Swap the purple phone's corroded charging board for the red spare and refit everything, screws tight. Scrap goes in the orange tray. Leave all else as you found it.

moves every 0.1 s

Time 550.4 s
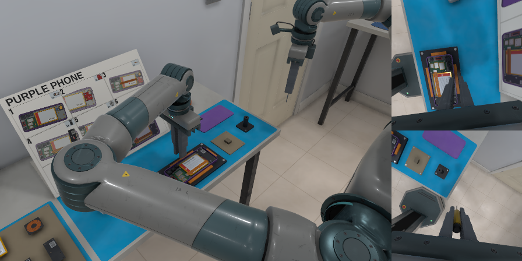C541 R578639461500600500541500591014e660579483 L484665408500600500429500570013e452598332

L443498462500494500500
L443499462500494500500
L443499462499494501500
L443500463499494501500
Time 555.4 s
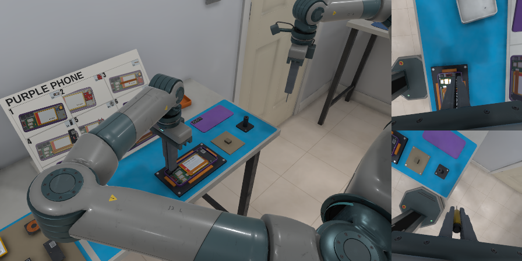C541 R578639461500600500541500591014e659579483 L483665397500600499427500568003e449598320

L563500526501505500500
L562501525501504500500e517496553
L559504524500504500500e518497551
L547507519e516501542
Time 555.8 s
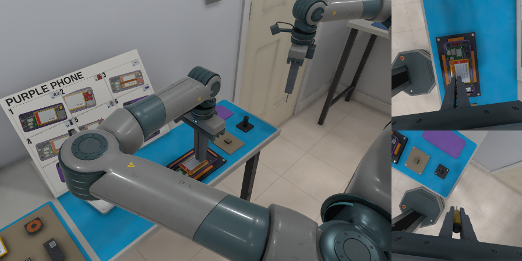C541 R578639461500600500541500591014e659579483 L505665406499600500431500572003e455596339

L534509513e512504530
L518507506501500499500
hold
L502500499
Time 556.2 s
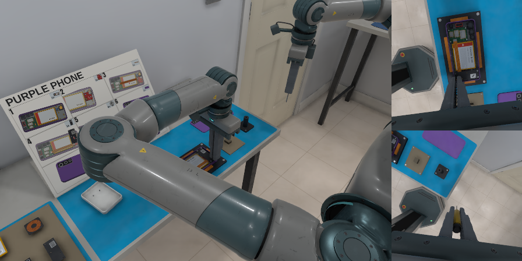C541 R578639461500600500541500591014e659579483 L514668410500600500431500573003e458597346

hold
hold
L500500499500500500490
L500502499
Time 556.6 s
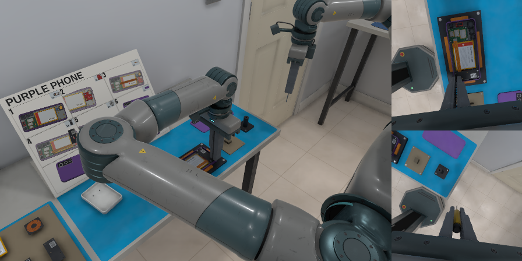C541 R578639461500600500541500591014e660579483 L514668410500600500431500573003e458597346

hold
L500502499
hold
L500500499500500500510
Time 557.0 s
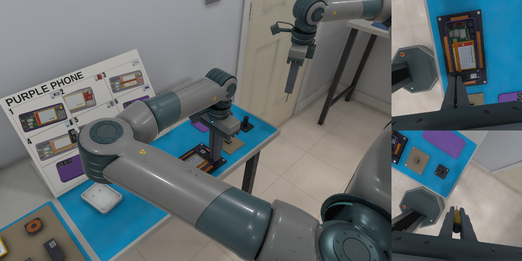C541 R578639461500600500541500591014e660579483 L514669410500600500431500573003e458598346

L501499499
hold
L500496498
L500494499
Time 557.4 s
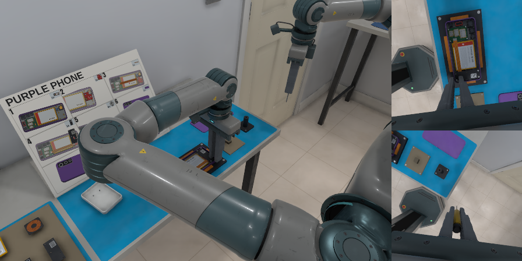C541 R578639461500600500541500591014e660579483 L514669410500600500431500573013e458598346

hold
L500497499
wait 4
L500499498
hold
hold
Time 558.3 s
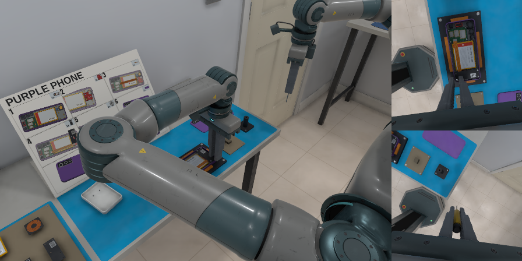C541 R578639461500600500541500591014e660579483 L514668410500600500431500573013e458597346

L491495494
L481492490
L464490483500499500500
L451492478500497500500
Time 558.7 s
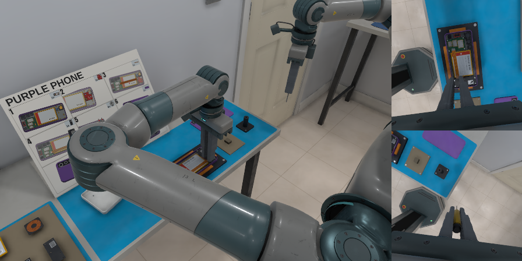C541 R578639461500600500541500591014e660579483 L506665407500600500431500572013e456597341

L440495474500496500500
L436498473500495500500e484505448
L435499472500495500500e487504449
L435499472500495501500e489504449
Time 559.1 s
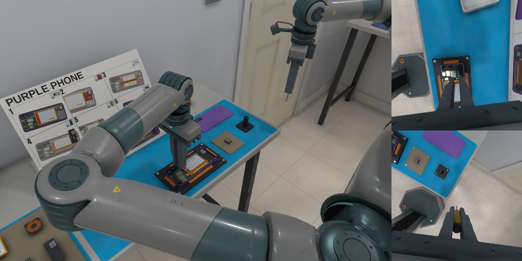C541 R578639461500600500541500591014e660579483 L484665398501600500427501568013e449598322

L435499471500495501500e492505453
L435499471500495501500e494507456
L435499472500495500500e496507460
L436499472500495500500e498505466
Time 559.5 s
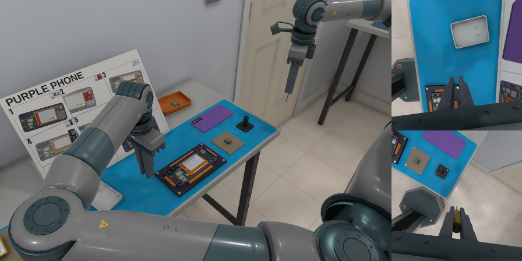C541 R578639461500600500541500591014e660579483 L461665388501600500423501564013e447600306

L436499472500495501500
L436500472500495501500
L437501473500495501500
L440504474500495501500
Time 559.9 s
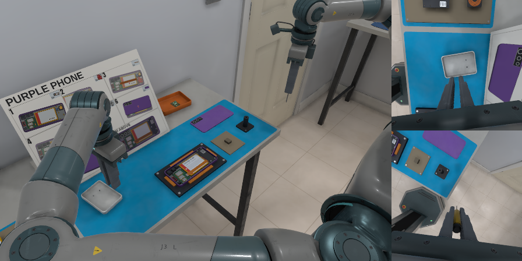C541 R578639461500600500541500591014e660579483 L438665379501600500419501559013e446602295

L452508479
L466510485
L482508492
hold
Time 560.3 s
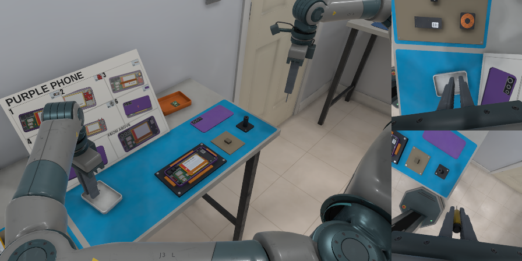C541 R578639461500600500541500591014e660579483 L426668374501600500418500557013e446604292

L498500499
hold
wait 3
L502499500
L502498501
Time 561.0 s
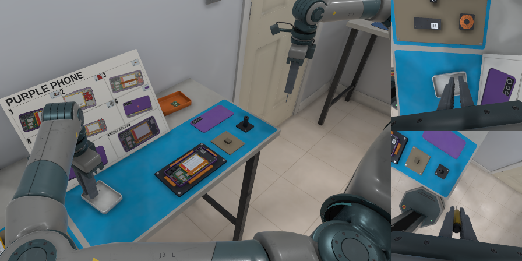C541 R578639461500600500541500591014e660579483 L426668374500600500418500557013e446604291

hold
hold
hold
L501504501
L501509502500501500500
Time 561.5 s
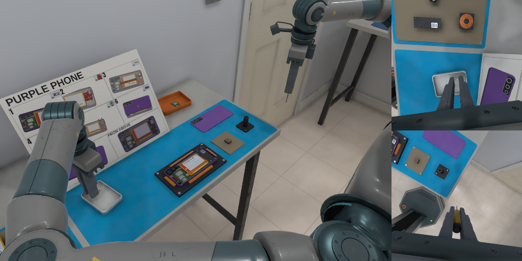C541 R578639461500600500541500591014e660579483 L426668375500600500418500557013e446604292

L501511502
L501509501
hold
hold
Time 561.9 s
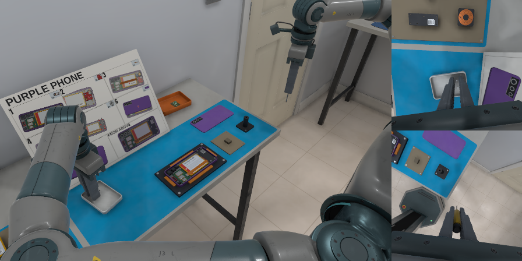C541 R578639461500600500541500591014e660579483 L426672376500600500419500558013e446606293

hold
L501499499500500500497
hold
L501499499500500500497
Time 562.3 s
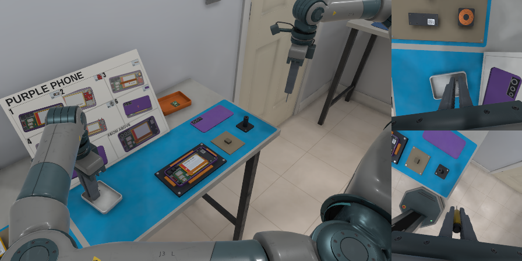C541 R578639461500600500541500591014e660579483 L426672376500600500419500558009e446606293

hold
L500499499500500500497
hold
hold
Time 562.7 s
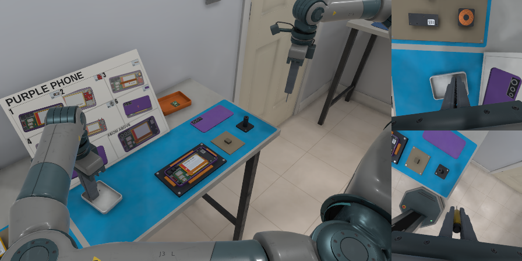C541 R578639461500600500541500591014e660579483 L426672375500600500419500558003e446606292

L501499500
hold
L501499500500500500508
hold
hold
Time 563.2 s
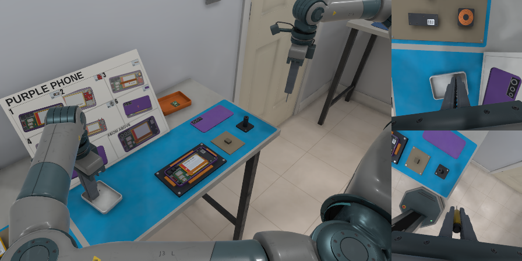C541 R578639461500600500541500591014e660579483 L426672376500600500419500558003e446606293

hold
hold
L502490499e500494503
L505481501e501488503
L521477509500501501500e501486507
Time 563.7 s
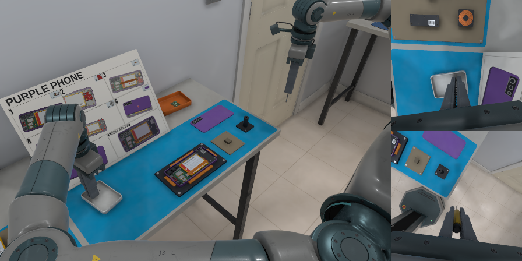C541 R578639461500600500541500591014e660579483 L426670376500600500419500558003e446604293

L538481518500503501500
L554488525500504500500
L560494529500505499500
L563498529500505499500
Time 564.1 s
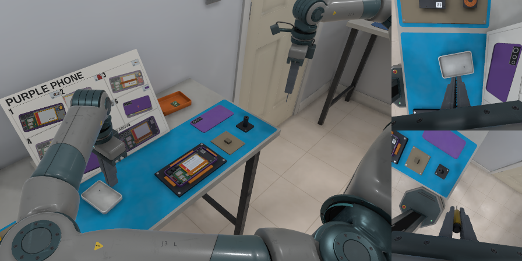C541 R578639461500600500541500591014e660579483 L442665383499600500421499561003e447601298

L563499530500505499500
L563500529500504499500
L563499529500504499500e504494542
L563499529500505500500
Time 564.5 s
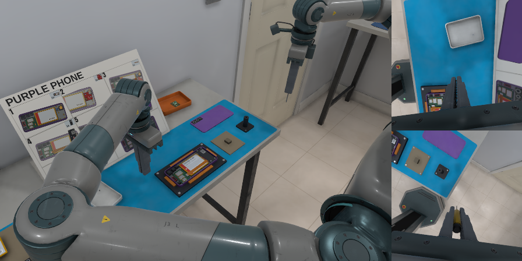C541 R578639461500600500541500591014e659579483 L464665393500600500424500565003e447600310

L563499530500505500500
L564500529500505499500
L563500529501505499500
L562501528501504499500
